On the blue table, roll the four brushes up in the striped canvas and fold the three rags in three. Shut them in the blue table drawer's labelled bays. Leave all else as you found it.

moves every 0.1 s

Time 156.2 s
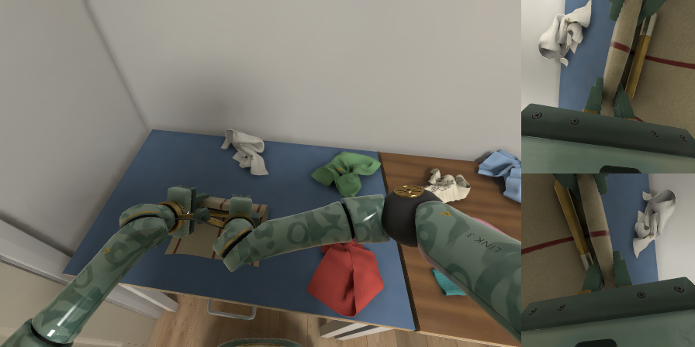C552 R488643334493563577511423563017e560586294 L466642337533563570489576436017e409610237 E500552

R500497500512500499500 L500497500511500498500
R500496500512500499500 L500497500511500498500
R500496500511500498500e494505497 L500497501512500498500
R500497500511500498500e493504497 L500497500511500498500
R500497501511500499500 L500497500511499498500
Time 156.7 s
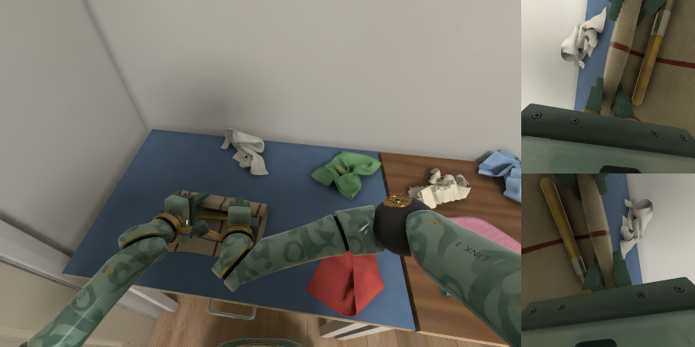C552 R488642334494546589507412546017e558589292 L466640338535546581491588453017e410611230 E500552

R500497500509500499500 L500497500509499498500
R500497499507500499500 L501498500507500499500
R500498500 L500499500
hold
hold
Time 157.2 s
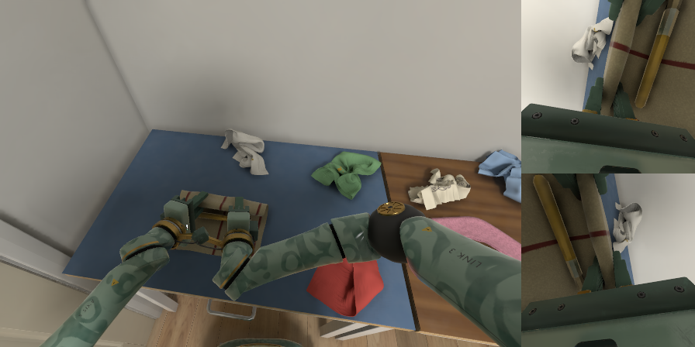C552 R488641334495537593506407537017e556590290 L466639338536537586493593463017e412612227 E500552

hold
R500500496498500501500 L500500496498500500500
R499501493496501501500 L499501493495500500500
R498501488493501501500 L499502488492500501500
R497501485491500502500 L498502485490500501500
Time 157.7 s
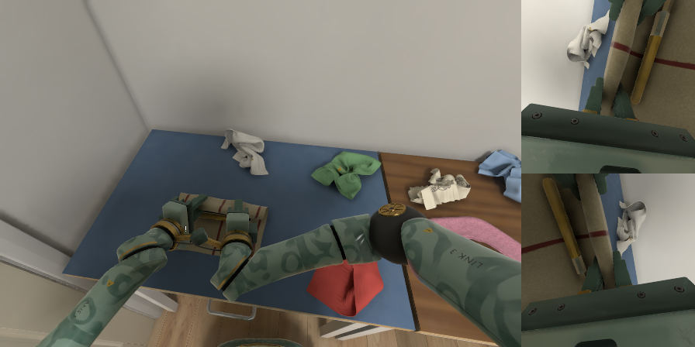C552 R488641331495542590507410543017e557591290 L465640335535543583492590457017e410611226 E500552

R497502484490500503500 L498502484490500501500
R497503484489500503500e503500500 L498503484490500501500
R497505486490500502500e501500500 L499505486490500501500
R498508489492500502500e500501499 L499508489491500501500
R499512493494501501500 L500512493494500501500
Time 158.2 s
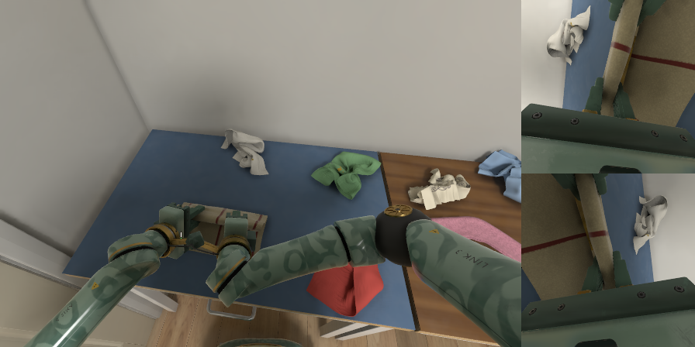C552 R486644323493558581510419558017e559592289 L464643327534558574491581442017e406609225 E500552

R499513496 L500513496497500501500
R499511498499500501500 L500512498
R499508499 L501509499
R500504500 L501505499499500499500
hold
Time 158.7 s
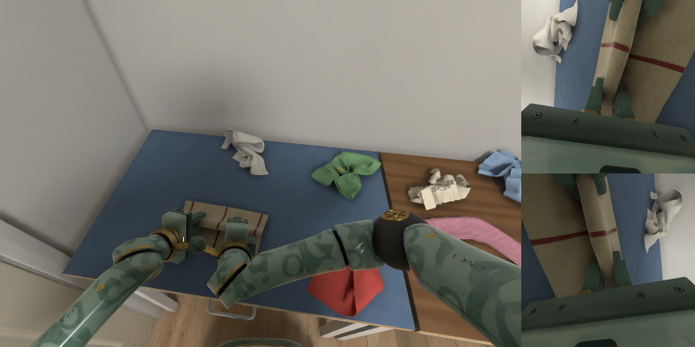C552 R486649322493560580511421561017e558593288 L464648326533560573490579439017e407609225 E500552

hold
hold
R500499501 L501499501
R500499502 L501499502
R500499504 L501500504
R500499505 L501500505
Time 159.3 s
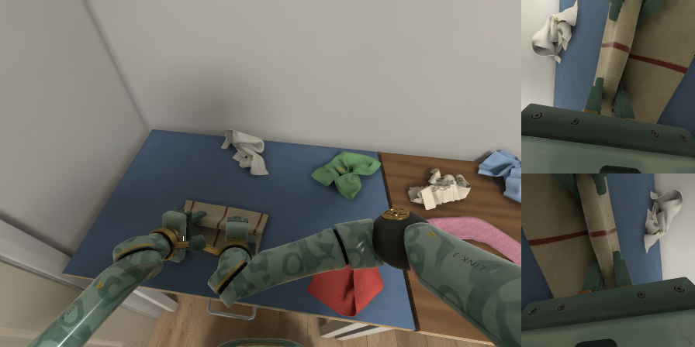C552 R486649323493560580511421561017e558593288 L464648327534560572490579439017e407609226 E500552

R500499506 L502499505
R500499505 L502499505
R501499505 L502499505500500500500
R500499505 L502499505
R500499505 L501500505
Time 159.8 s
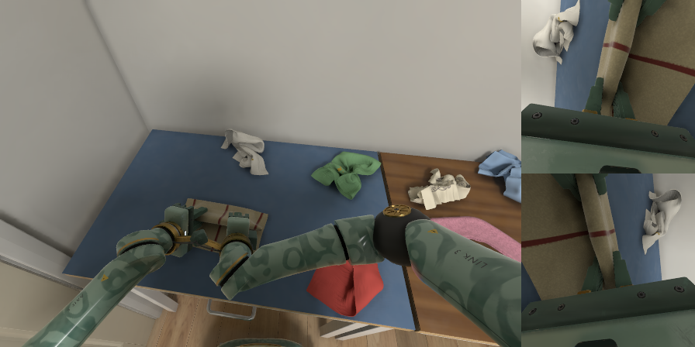C552 R487649326493560580511421561017e558591289 L464648330534560572490579439017e407610229 E500552

R500499505 L501500504
R500499505 L502499504
R501499505 L502499505
R501499504 L502499504
R500499503 L501500502
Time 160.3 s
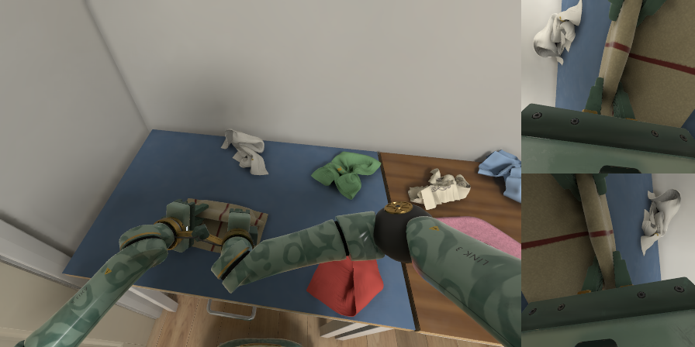C552 R487649329493560580511421561017e558590290 L465648333534561572490579439017e408610231 E500552

L501500501501500500500
hold
hold
R499497500498500501500e500495504 L501498499497500500500e501501501
R499495499495500501500 L501496498495501501500e500500505
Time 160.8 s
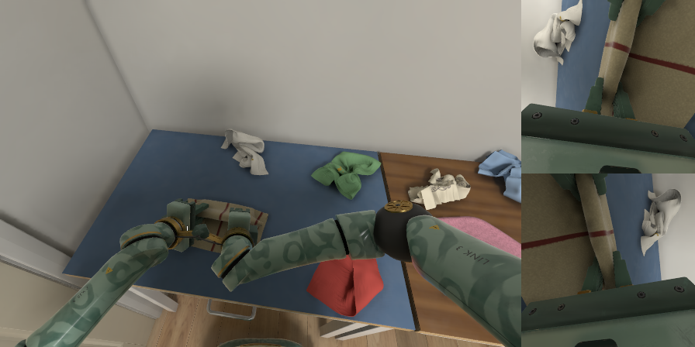C552 R487649329493561579511422561017e558590291 L465648333533561572489578439017e408610232 E500552

R500494499493500501500 L501494498492501501500
R500494499491500502500 L501494498490500501500
R500494500489500502500 L501494499489500502500
R500494500489500502500 L501494500489500502500
R500495500489500502500 L501495500489501502500
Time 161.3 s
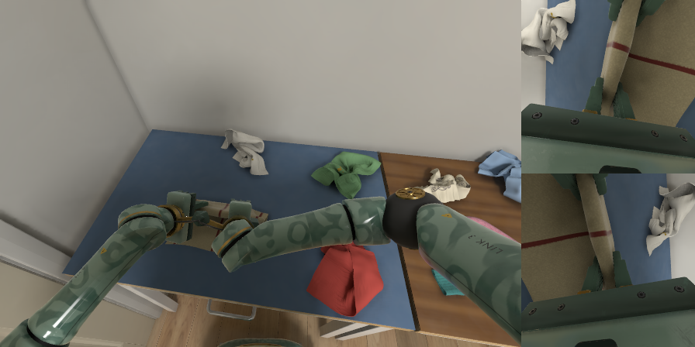C552 R487646329491572569512432573017e561586294 L465645333532572562487568427017e408610239 E500552

R500495501489500502500 L501495500489501502500
R500496501489500502500 L501496501488500501500
R500496501489500502500 L501496501488500501500
R500497500489500502500e503490507 L501497500489500502500
R499497500489500502500 L501497500489500502500
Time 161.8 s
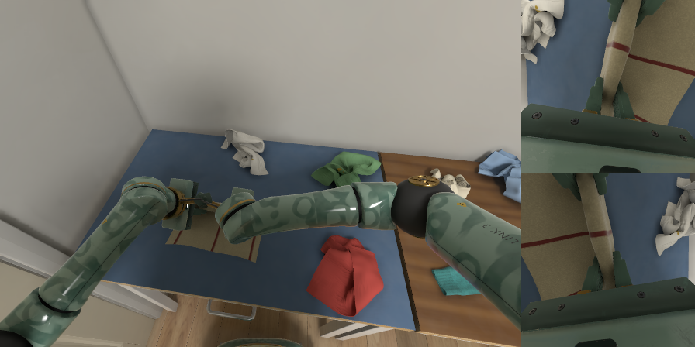C552 R487644329488584553514449585017e564581297 L465643333529584545485551415017e409609249 E500552

R499497500489500503500 L501497500489500501500
R499498500488500503500 L501497500489500501500e508497518
R500498500488500502500 L501498500489500502500
R500498500489501502500 L501498501489500502500
R500499500489501502500 L501499501489500501500
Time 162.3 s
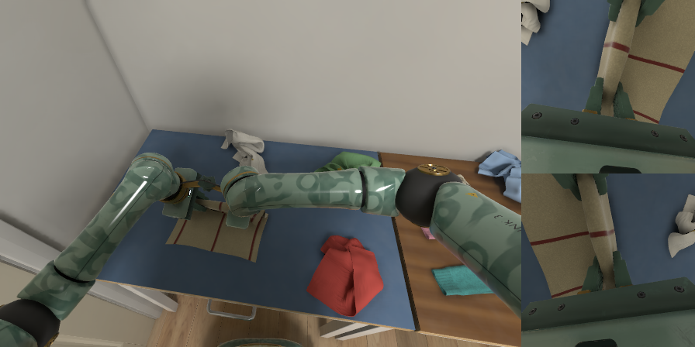C552 R487643330485593533516470594017e565578299 L465642333525593526483530406017e413607259 E500552

R499499501489500502500 L501499501489500501500
R499500501489500502500 L501499501489499502500
R499499500489500503500 L501500500489499502500
R500499500489500502500 L501500500489500501500
R500499500490500502500 L501499500489500501500
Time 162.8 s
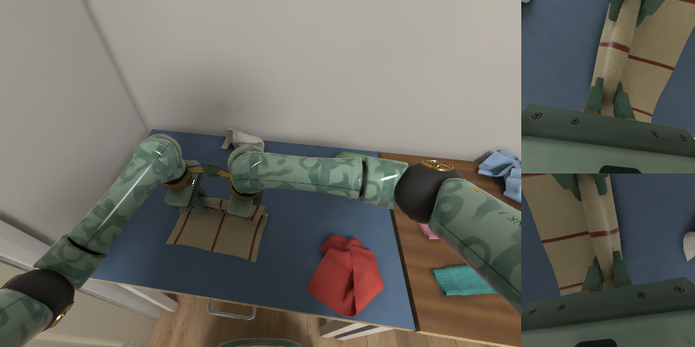C552 R488643330481597513517490598017e564576300 L465643334522597506482510402017e416603269 E500552

R499499500492500502500 L501499500491500501500
R499499500494500502500 L501499500494499501500
R499499500496500501500 L501500500497499500500
hold
hold
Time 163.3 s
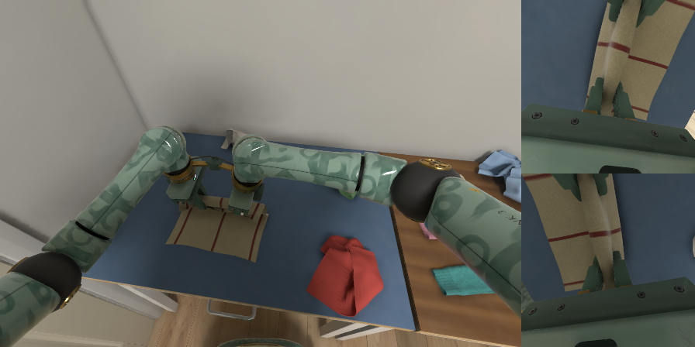C552 R488643330479598503517500599017e563576300 L465643334520598496482500402017e418601274 E500552

L501499499500500500500
hold
hold
hold
hold
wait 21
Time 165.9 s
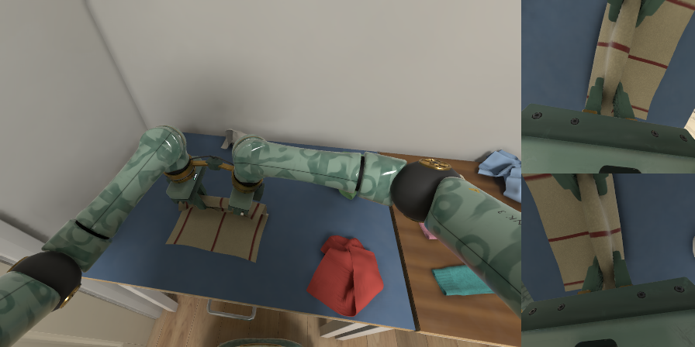C552 R488643330479598503517500599017e563576300 L465642334520598496482500402017e418601274 E500552

hold
hold
hold
R500500502 L502500502
R500499504 L502499505
R501499507 L502499507
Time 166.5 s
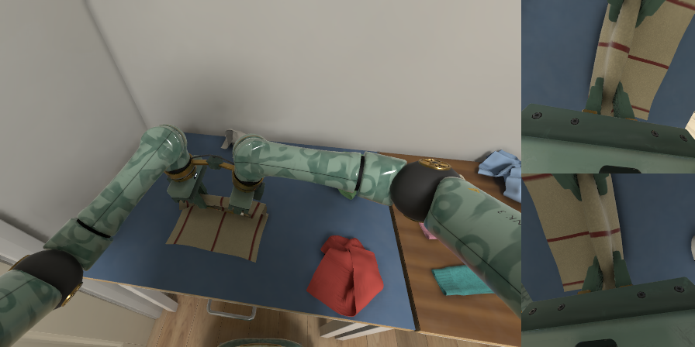C552 R488643331479598503517500599017e563576300 L465642335520598496482499402017e418600275 E500552

R501498509 L503499509500499499500e508500505
R501498510 L503498511
R501498511501501500500 L503498511
R501498510 L503499511
R501498509 L503499510501499499500
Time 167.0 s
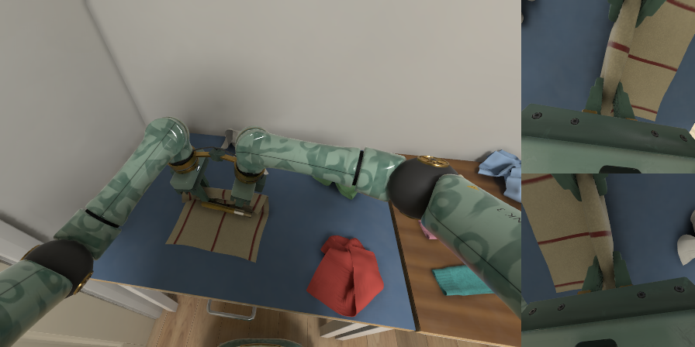C552 R489643337480598504518500598017e562575301 L466642341520598496482499402017e422599279 E500552

R500499508 L503498508
R500499506 L502499506
L502499504
hold
hold
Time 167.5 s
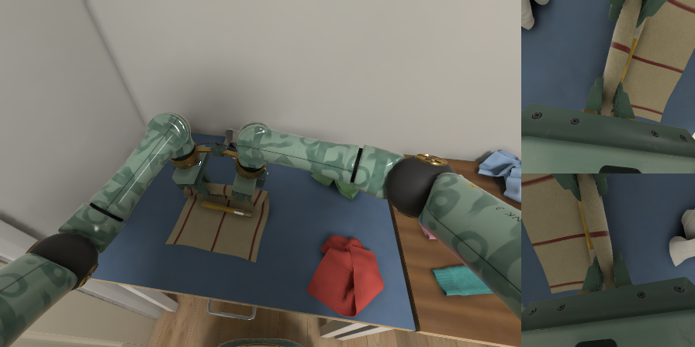C552 R489642339480598504518500598017e561574301 L467641343521598496482500402017e423598281 E500552

hold
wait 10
R498500497 L501500498500500500500
R498500494500502500500 L501500496500501500500
R498501491500503500500 L500501494501502499500
R497501489500504500500 L500501492501503499500
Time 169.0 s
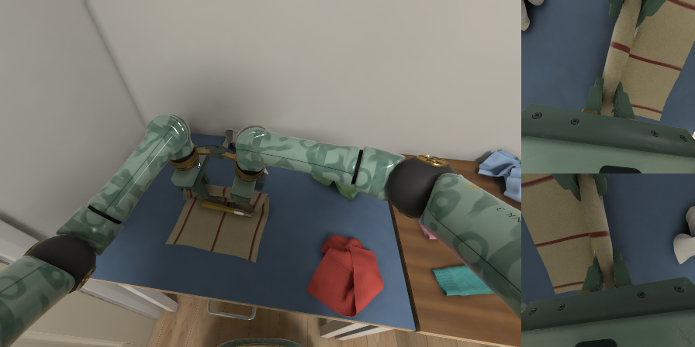C552 R489643337480598504520500598017e561575301 L466642342521598496480500402017e423598280 E500552

R497502488500504501500 L500502491500503500500
R497503488500504501500 L500502491500503500500
R497504490500503500500 L501504493500502499500
R497505492500502500500 L501506495500501499500
R498506495 L501506496
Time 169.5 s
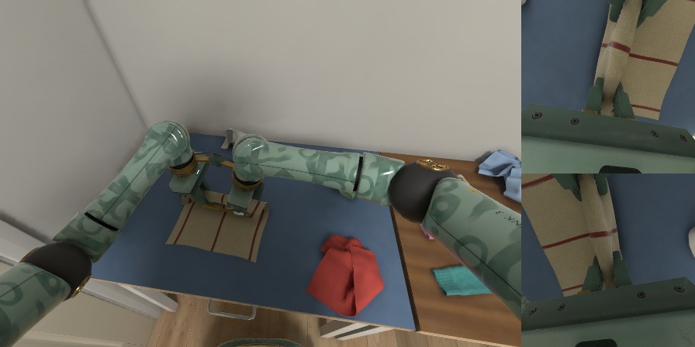C552 R488645333480598505525500597017e563576300 L466644338520598495475500403017e421599278 E500552

R498506497 L501505498
L502503499
hold
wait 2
R499501499 L502501499
hold
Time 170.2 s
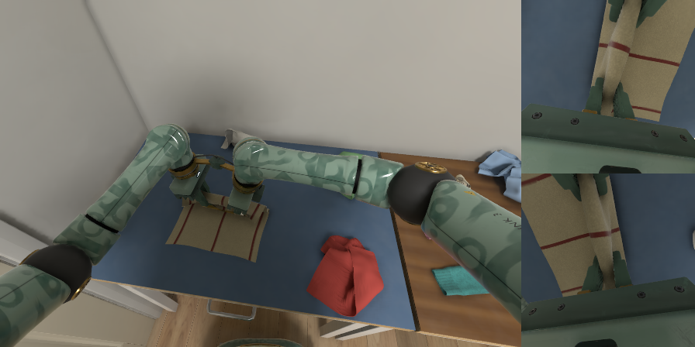C552 R488646332480598505525500597017e562577300 L466645338520598495475500403017e421600277 E500552

R498502499 L502502500
L502502500500500500500
R500500500500500500500 L500500500
R499499499 L501499499
R499499499
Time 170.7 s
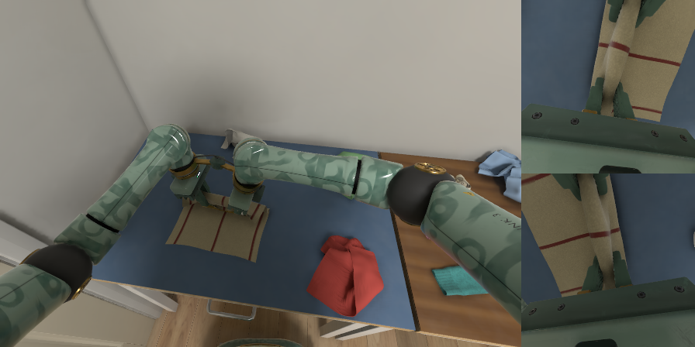C552 R488647332480598505525500597017e562578299 L466645338520598495474500403017e421600277 E500552

hold
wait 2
R498499499
R498500498500501501500
L502501499
R498501499501501501500 L502502499500500499500
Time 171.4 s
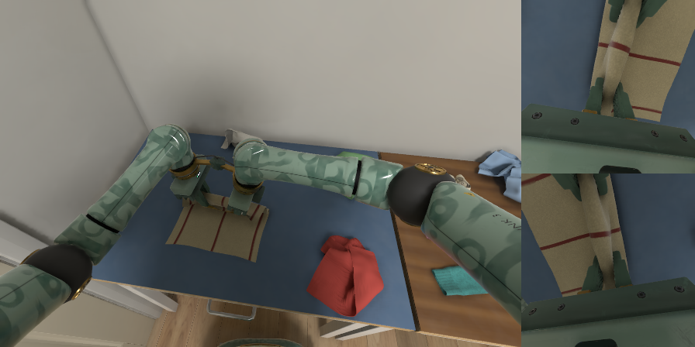C552 R488647332480598505526500597017e562578299 L466646338520598495474500403017e421600277 E500552

L502502499
R498500499
hold
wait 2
R498499499500501500510 L502501500500499499510
R498499499500501500505 L502501500500499499505
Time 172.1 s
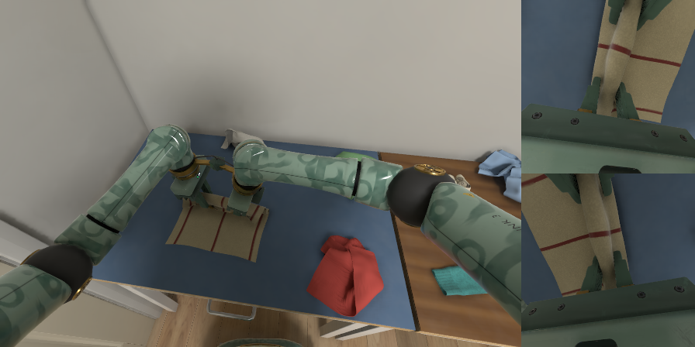C552 R487647332479598506527500596027e562578299 L466646338521598494474500403026e421600277 E500552

hold
L499500499
hold
hold
hold
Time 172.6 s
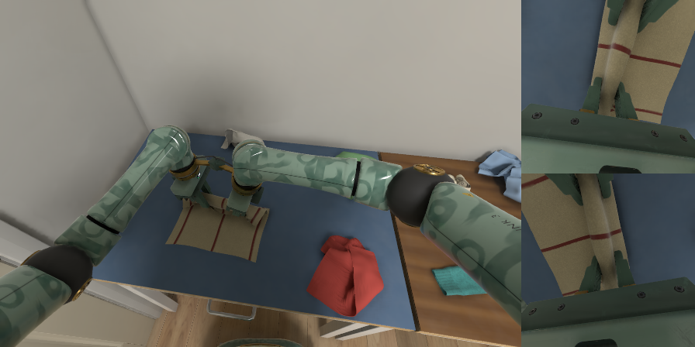C552 R487647332479598506527500596022e562578299 L466646338521598495474500403022e421600277 E500552

hold
R501501500 L500501500
R501503500 L500503500
R501504500500499500500 L500504500
R500504500 L500504500
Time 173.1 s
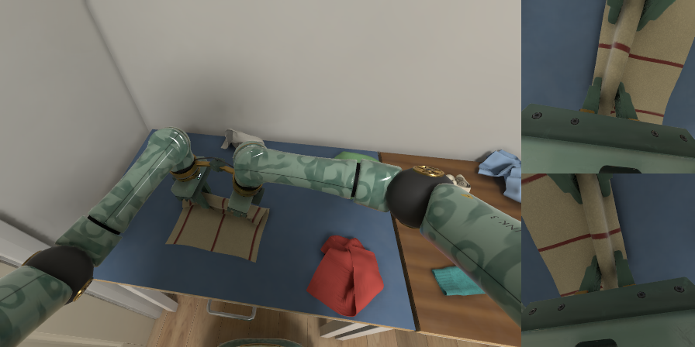C552 R488648332480598506526500597022e562579299 L466648338521598495474500403022e422600276 E500552

R500505500 L499504500501500501500
R501505500 L499505499
R501505500 L500505499
R501505500500500499500 L500505500
R501504500 L500504500
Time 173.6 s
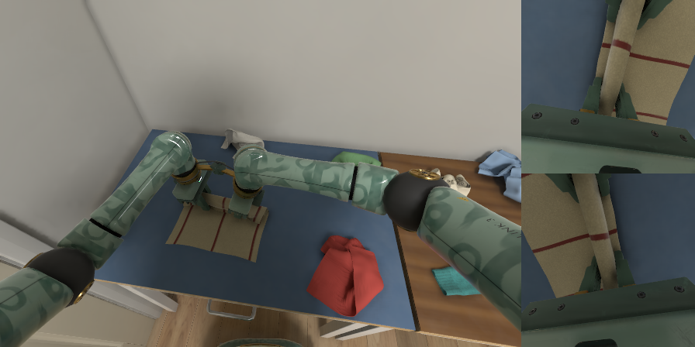C552 R488651332480598506526500597022e561580298 L466650338520598495474501403022e422601276 E500552

R501502500
hold
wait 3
R500500500 L500500500
R499501500 L500501500499500501500
R499502499499500501500 L500501500
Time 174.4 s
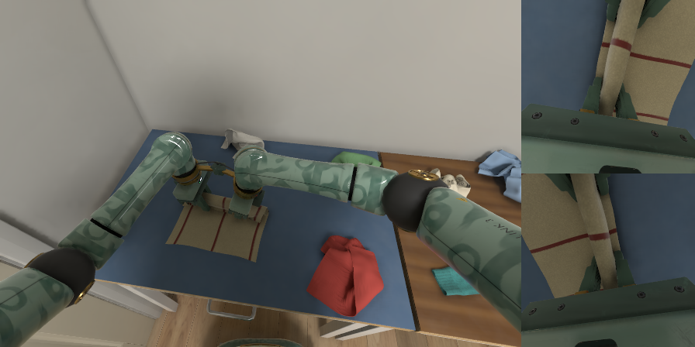C552 R488652333480598506526500597022e561580298 L466651338520598495474500403022e423601276 E500552

R500502499 L500501500
hold
hold
hold
R500499500500500500496 L500500499500500500496
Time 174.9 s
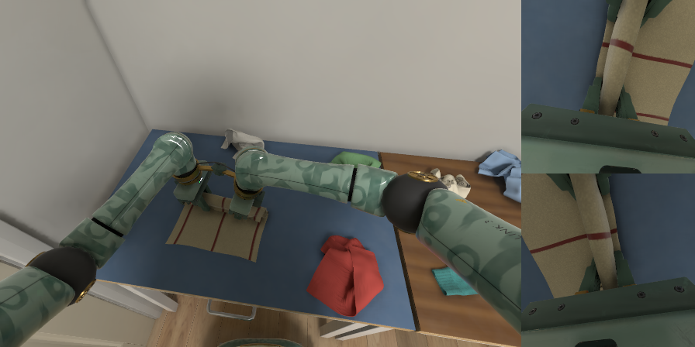C552 R488653332479598505526501597022e561581298 L466651338519598494474500403022e423601276 E500552

hold
R499500500500500500496 L500500500500500500496
hold
R500500499500500500496 L500499500500500500496
hold
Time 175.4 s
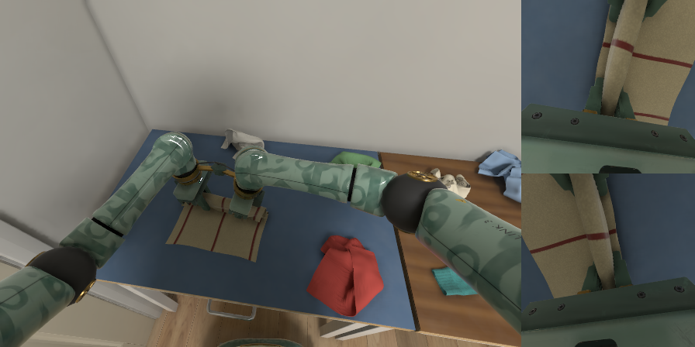C552 R488653332480598505526501597017e561580298 L466651338519598494474499403017e423601276 E500552

R500500500500500500505
hold
hold
hold
R500500499500500500504 L500500499500500500504
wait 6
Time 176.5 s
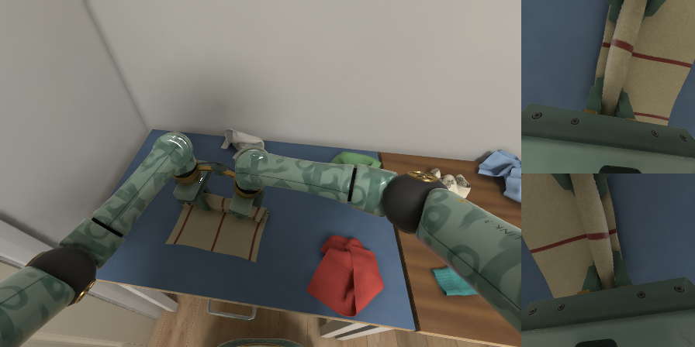C552 R488653332479598505525501597017e561580298 L466652338519598494474500403017e423601276 E500552

R500499500502500499500 L500499500502500499500
R500499500504500499500 L500499500504500499500
R500498500507501498500 L500498500506499498500
R500498500508501498500 L500498500508499498500
R500498500508500498500 L500497500509499498500
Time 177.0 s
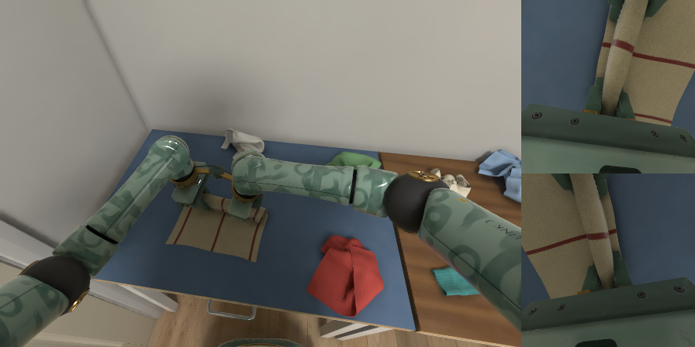C552 R488652333482597513526492596017e562580298 L466651338522598503474508404017e420603272 E500552

R501498500509500498500 L501498500508500497500
R501498501509501497500 L501498501508500497500
R500498501509501497500 L500498501509499498500
R500498501509500498500 L500497500509499498500
R500497500509500498500 L500497500508499497500
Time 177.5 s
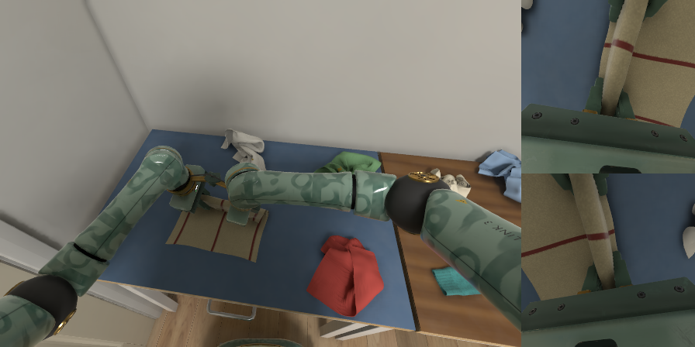C552 R488651333486595529525475594017e562581297 L466650339526595518475525406017e417605265 E500552

R501498501508500498500 L500498500508499497500
R500498501508500498500 L500498501509499498500
R501498501509500498500 L500498501509499498500
R501498501509500498500 L500498500509499498500
R501498501509499498500 L500498501509498498500
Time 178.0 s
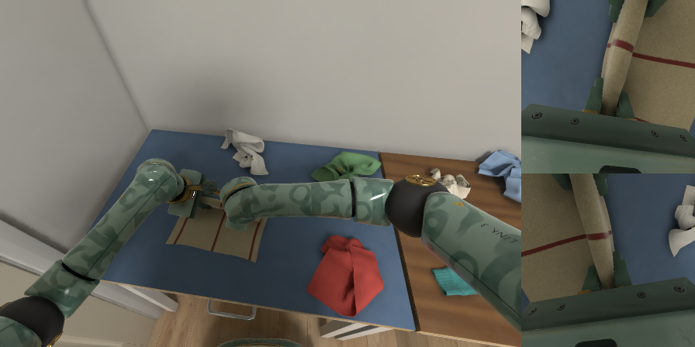C552 R488650334489590543522460589017e562582297 L466649339530590533477540411017e414608258 E500552

R500498502509499498500 L500498501508498498500
R501498502509500498500 L500498501508499498500
R501498501509500498500 L500498501509499498500
R500498501509500498500 L500498501509499498500
R500498502509500498500 L500498501509499498500
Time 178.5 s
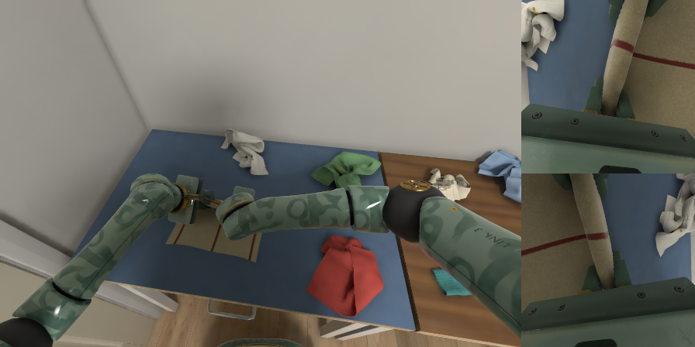C552 R488649335492582557519445581017e561584296 L466648340532582547481555419017e412609251 E500552

R501498502508500498500e497501499 L500498502509499497500e501504486
R501499502508500498500 L500499501508499497500
R501499502509500498500 L500499501508499498500
R501498502509500498500 L500499502509499498500
R501498503509500498500 L500499502509499498500
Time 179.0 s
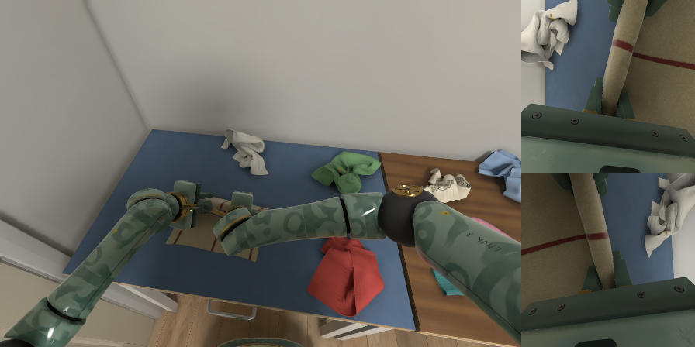C552 R488649336494573568516434573017e559585294 L466648341535573559484566427017e411611245 E500552

R501499503509500499500 L500499502509499498500
R501499504509500499500 L501498502509499498500
R501498504509499498500 L501498503508499498500
R501498504507499499500 L500498503506498498500
R501499504 L500499503504498499500
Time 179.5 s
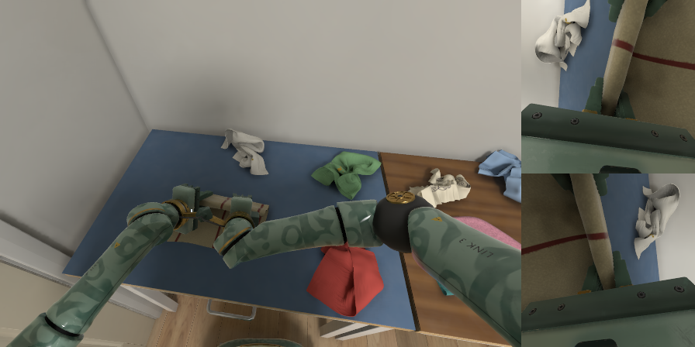C552 R489648338495561579512422561017e558587293 L467647343536561571488578439017e412612240 E500552

R501499505501500500500 L501500505
R502499507501500500500 L501500506500499500500
R501499507 L501499506
R501499505 L501499504500499500500
R501499502500500501500
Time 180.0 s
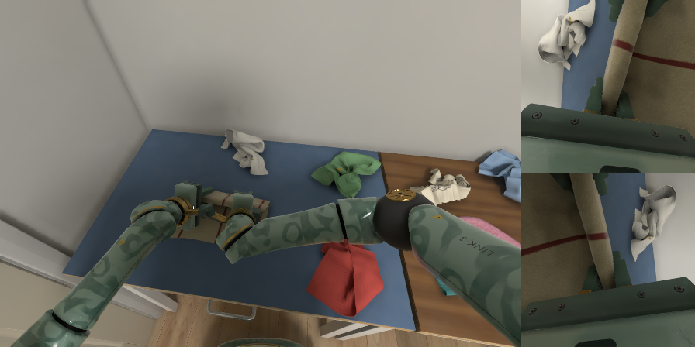C552 R489648341495560580512421560017e558586294 L467647345535560572488579440017e414612242 E500552

hold
R500499500
hold
hold
R500497500502501500500 L500498500502500499500
R500495500505501500500e498499501 L500496500504500499500
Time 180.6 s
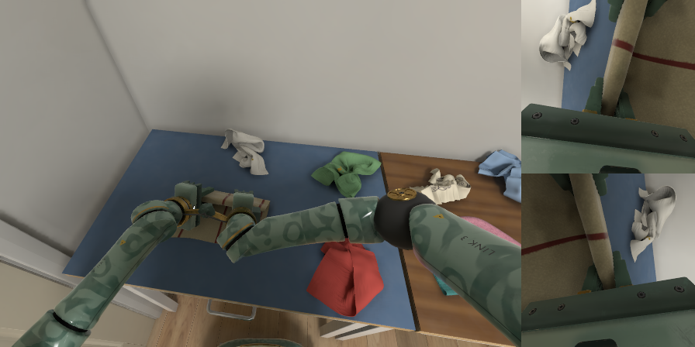C552 R489648341495559580511421560017e558586294 L467647346535559573489580441017e414612241 E500552

R500492500507501499500e497500500 L499493500506500499500
R500490501508500499500 L499491500508499498500
R501491501509501499500 L499492500509499498500
R501492500510501499500 L500492500509500498500
R501491500510501499500 L499493500509500498500
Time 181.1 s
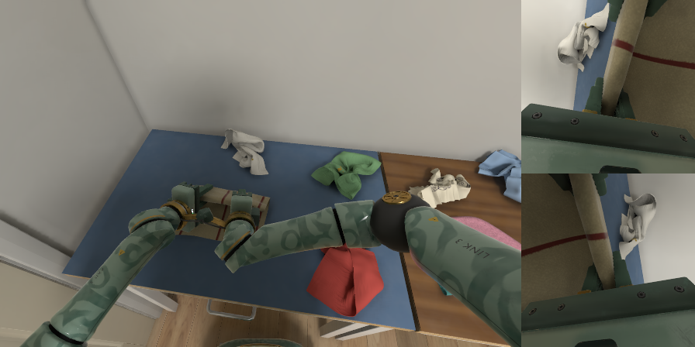C552 R489644342496549587509413549017e557587293 L467643346536549579491587451017e414612237 E500552

R501491500510501499500 L499493500509500498500
R501492500510501499500 L499493500509499499500
R501493500509500499500 L499494499509499499500
R501494500508500499500 L499495499508500499500
R501495500506501500500 L499497499505500499500
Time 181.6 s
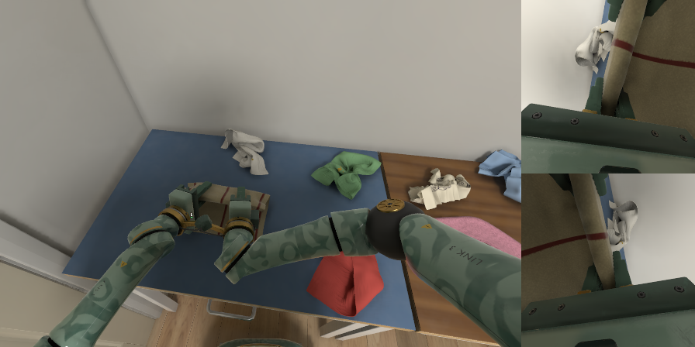C552 R489640342497533594506406533017e555590291 L467639346538532587494594467017e415613233 E500552

L499499499503500499500
hold
hold
hold
hold
R501499500501500501490
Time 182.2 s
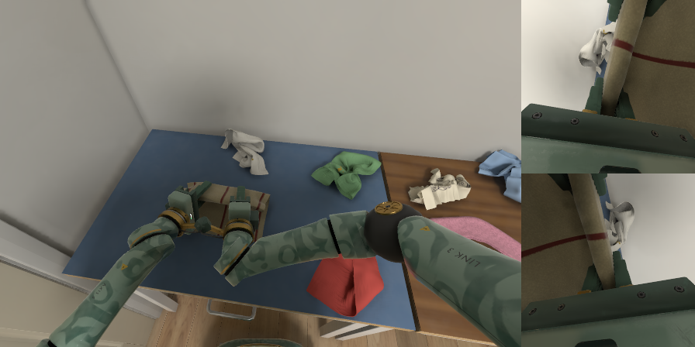C552 R489640341498530595506405531017e555590290 L467639346538530588495595470017e416613232 E500552

hold
hold
R501499500500501501500
hold
hold
L499501500499500500513
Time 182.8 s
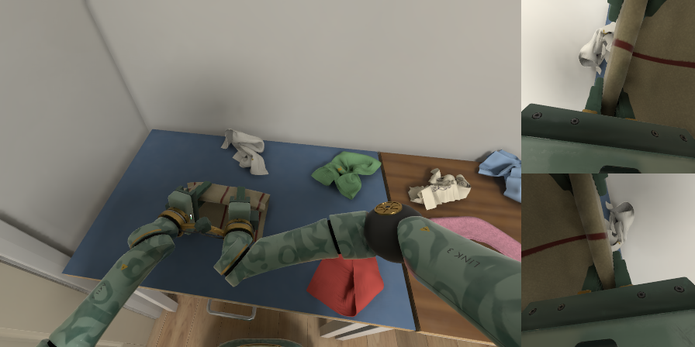C552 R489640341498530595505405530017e555590290 L467639346538530588495595470017e416613232 E500552

hold
L500500500
hold
hold
hold
L498497494
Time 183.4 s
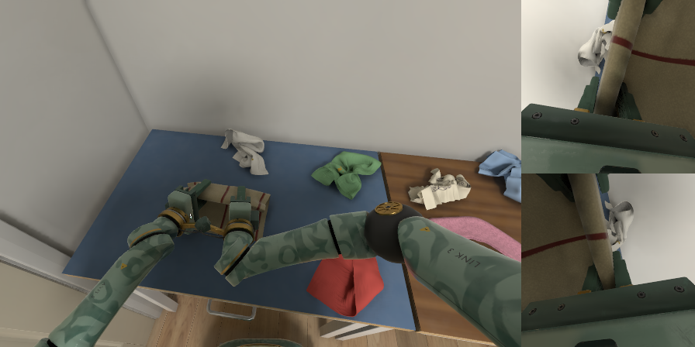C552 R490640341498530595506405530017e555590290 L467639346538530587495595469030e415613233 E500552

L496495488
L493493481
L490492477
L489491474
L490491475
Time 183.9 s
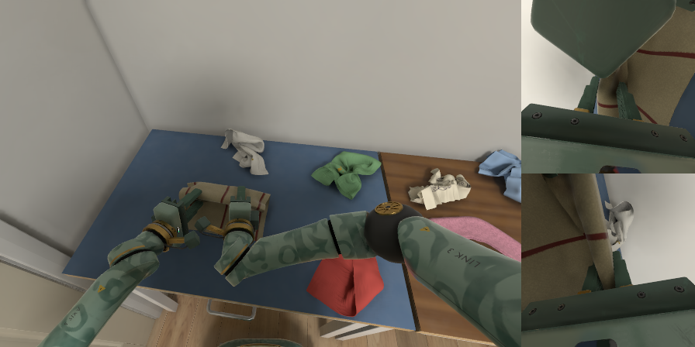C552 R490640342498530595506405530017e555590290 L462635334538530587495595469030e410611223 E500552

L492493480
L494495486
L497497492
hold
R500499500500499500500
